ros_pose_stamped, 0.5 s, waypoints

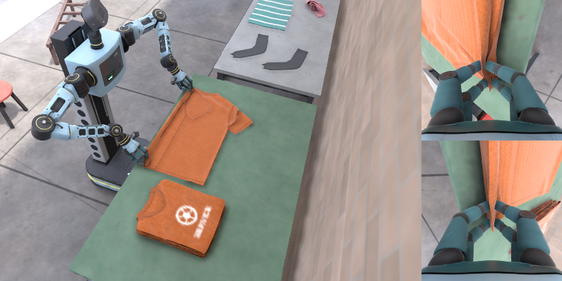R 437 -329 29, 61 0 -79, 79 0 61, 0, tips 18 -6 131, 19 10 131, -19 9 131, -19 -6 131. L 442 274 27, 61 -1 -79, -79 1 -61, 0, tips 19 -4 127, 19 -20 130, -19 -11 133, -19 6 131. Base. Camera 1042 -1154 1366, -19 62 -76, 94 34 4
right_pose: {position: {x: 0.4371, y: -0.3287, z: 0.0286}, orientation: {x: 0.671, y: 0.667, z: 0.228, w: 0.230}}
right_gripper: {position: 0.0000}
right_thumb: {thumb_x: 0.0185, thumb_y: -0.0058, thumb_z: 0.1311}
right_index: {index_x: 0.0186, index_y: 0.0101, index_z: 0.1310}
right_middle: {middle_x: -0.0186, middle_y: 0.0091, middle_z: 0.1314}
right_ring: {ring_x: -0.0186, ring_y: -0.0064, ring_z: 0.1311}
left_pose: {position: {x: 0.4423, y: 0.2737, z: 0.0274}, orientation: {x: -0.666, y: 0.673, z: -0.230, w: 0.228}}
left_gripper: {position: 0.0003}
left_thumb: {thumb_x: 0.0185, thumb_y: -0.0037, thumb_z: 0.1275}
left_index: {index_x: 0.0186, index_y: -0.0202, index_z: 0.1300}
left_middle: {middle_x: -0.0186, middle_y: -0.0111, middle_z: 0.1328}
left_ring: {ring_x: -0.0186, ring_y: 0.0062, ring_z: 0.1309}
base: {forward: 0.0000, left: 0.0000, turn_left: 0.000}

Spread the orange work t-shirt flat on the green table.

right_pose: {position: {x: 0.4214, y: -0.3292, z: 0.0274}, orientation: {x: 0.673, y: 0.668, z: 0.225, w: 0.225}}
right_thumb: {thumb_x: 0.0186, thumb_y: 0.0244, thumb_z: 0.1094}
right_index: {index_x: 0.0186, index_y: -0.0321, index_z: 0.0973}
right_middle: {middle_x: -0.0186, middle_y: -0.0316, middle_z: 0.0967}
right_ring: {ring_x: -0.0186, ring_y: 0.0340, ring_z: 0.0965}
left_pose: {position: {x: 0.4260, y: 0.2738, z: 0.0269}, orientation: {x: -0.667, y: 0.674, z: -0.225, w: 0.224}}
left_gripper: {position: 0.0000}
left_thumb: {thumb_x: 0.0185, thumb_y: -0.0248, thumb_z: 0.1114}
left_index: {index_x: 0.0186, index_y: 0.0194, index_z: 0.1050}
left_middle: {middle_x: -0.0186, middle_y: 0.0345, middle_z: 0.0952}
left_ring: {ring_x: -0.0186, ring_y: -0.0344, ring_z: 0.0959}
base: {forward: -0.0001, left: 0.0000, turn_left: 0.000}
